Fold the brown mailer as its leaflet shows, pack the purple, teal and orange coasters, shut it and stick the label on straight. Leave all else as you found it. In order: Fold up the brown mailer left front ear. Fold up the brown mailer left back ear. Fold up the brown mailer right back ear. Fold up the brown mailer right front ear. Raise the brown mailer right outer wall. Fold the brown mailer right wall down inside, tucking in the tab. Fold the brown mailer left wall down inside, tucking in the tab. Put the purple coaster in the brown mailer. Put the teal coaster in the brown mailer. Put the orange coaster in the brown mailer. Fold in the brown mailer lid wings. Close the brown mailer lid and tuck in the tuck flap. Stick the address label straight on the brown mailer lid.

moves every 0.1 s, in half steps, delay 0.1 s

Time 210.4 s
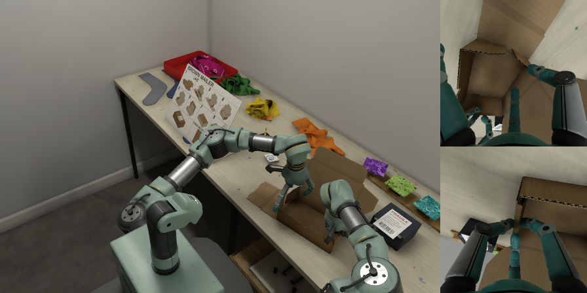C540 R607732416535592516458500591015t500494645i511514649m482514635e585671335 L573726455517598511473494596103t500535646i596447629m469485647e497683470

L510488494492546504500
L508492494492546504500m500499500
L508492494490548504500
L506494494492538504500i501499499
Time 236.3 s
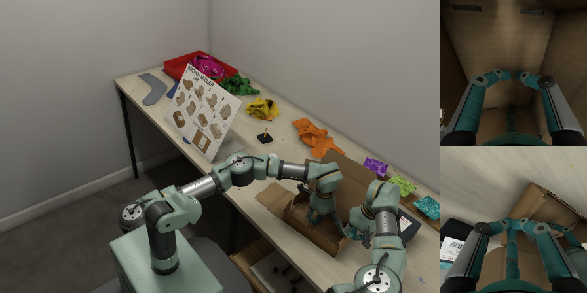C540 R614730412498598518430486570000t500491647i503501643m492501645e588677335 L596745438511599503523495597067t500511647i512493645m418443637e518693447

R490474504494504494500i498499499
R488480508492502494500i498498499
R488492510492502494500
R488502510492500494500
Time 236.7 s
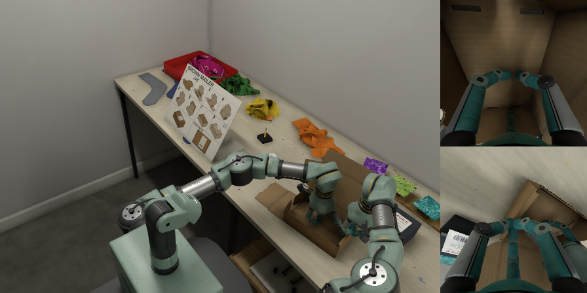C540 R613726413501599514431491571000t500492646i505504644m492503645e586674337 L596745438512599502524495597067t500511647i511493645m418442637e518693448

hold
L499532484
hold
hold
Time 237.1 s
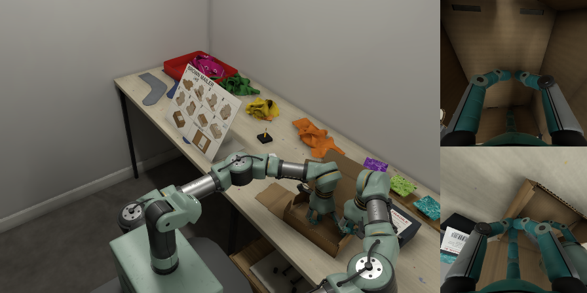C540 R612726414504599511430495572000t500492646i505504644m492503645e585673339 L596745438512599502524495597067t500511647i511493645m418442637e518693447

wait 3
R500504498
hold
R500506498
hold
hold
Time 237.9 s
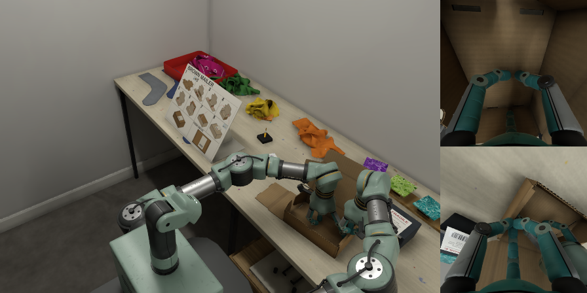C540 R612726414504599511430495572000t500492646i505504644m492503645e585673339 L596745437512599502524495597067t500511647i511493645m418442637e518693447

hold
R502506494
R506510492
R506516492
R504522494
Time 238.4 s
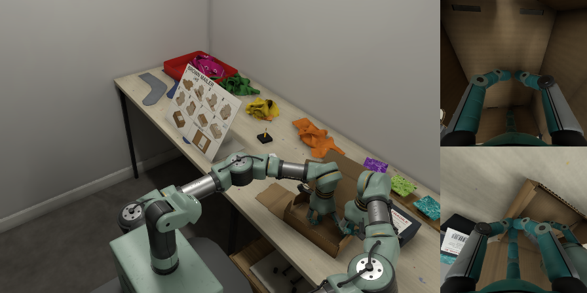C540 R612727414504599511430495572000t500492646i505504644m492503645e585673339 L596745437512599502524495597067t500511647i511493645m418442637e518693447

R500526496
R500530496m508498496
R502538494m512497494
R502546494i495496498m515497493
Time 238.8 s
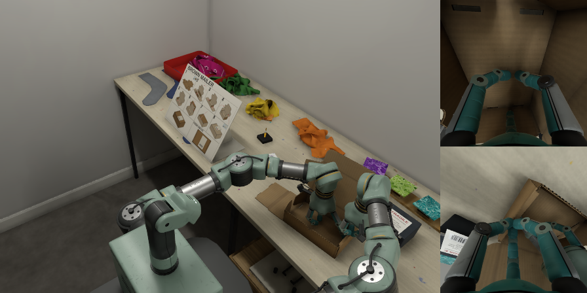C540 R613728414505599512430494571000t500492646i505503644m493503644e586674338 L596745437512599502524495597067t500511647i511493645m418442637e518693447

Ri493495497m515498493
Ri491493497m515499494
Ri492494498m515501495
Rm515503496
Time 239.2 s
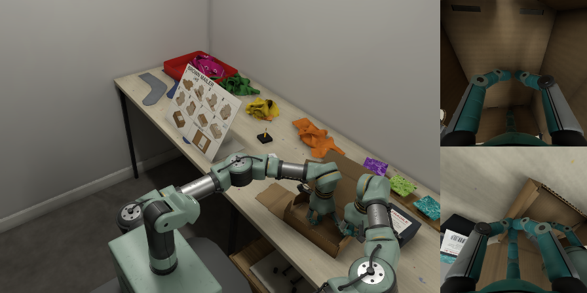C540 R613728414505599513430494571000t500492646i504502643m493502644e586675338 L596745437513599502525495597067t500511647i511493645m418442637e518694447

Ri492494498m515504496
R502546494494500502500
R502552496488500496500
R502560498482502489500
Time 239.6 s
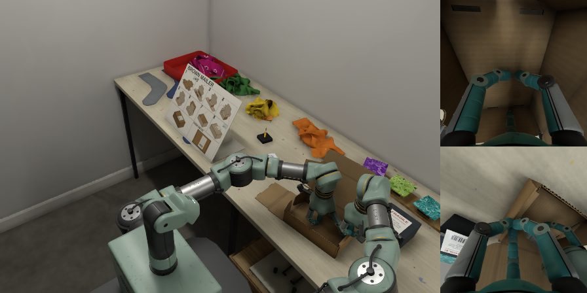C540 R613728414505599513430494571000t500492646i503503644m492503644e586675338 L596745437513599502525495597067t500511647i511493645m418442637e519694447

R500568498476502485500
R502574496476502487500 Lt500505500i503499502m487505493
R504574494i499500499m507499498 Lt500508499i505499503m488507494
R506574492488502500500i498501499m512500497 Lt500510498i507499504m489507494
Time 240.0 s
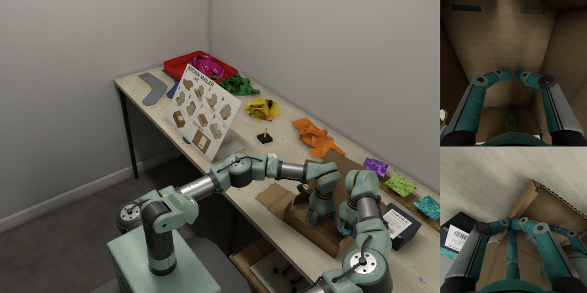C540 R612728414516599505431507572000t500490647i503500643m492501643e584673342 L596745437513599502525495597068t500513646i511494645m417445637e519694447

R508572490i498503500m513504499 Lt500509499i509496505m487506492
Ri496504501m514507499 Lt500507502i510492506m485503490
Ri492504501 Lt500503505i511488507m487500492
Ri488504499m514507499 L504526498
